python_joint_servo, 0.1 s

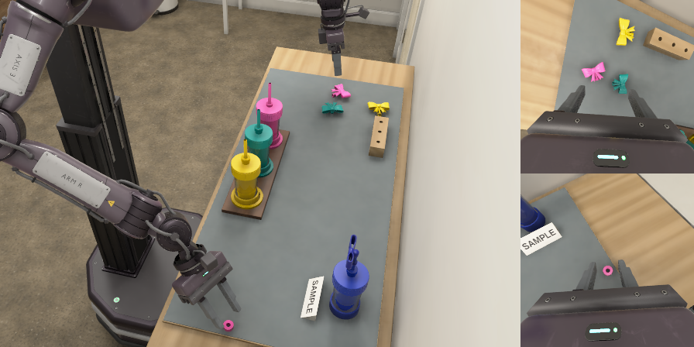R joints -24 45 -11 88 3 -30 64, 418 -472 859, 57 -29 -77, -45 -89 0, 40. L joints 26 48 -31 75 -69 -32 98, 515 360 942, 19 -7 -98, 21 -97 11, 81. Torso joints 930. Base. Camera 614 -995 1823, -17 69 -71, 97 24 1
right.servo_j([-0.418, 0.784, -0.190, 1.538, 0.044, -0.532, 1.122])
right.gripper.move(0.040)
left.servo_j([0.456, 0.841, -0.535, 1.313, -1.196, -0.558, 1.717])
left.gripper.move(0.081)
torso.move(0.930)
base.move(0.000, 0.000, 0.000)

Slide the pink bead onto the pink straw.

right.servo_j([-0.418, 0.784, -0.190, 1.538, 0.044, -0.531, 1.122])
left.servo_j([0.520, 0.740, -0.577, 1.097, -1.087, -0.658, 1.748])
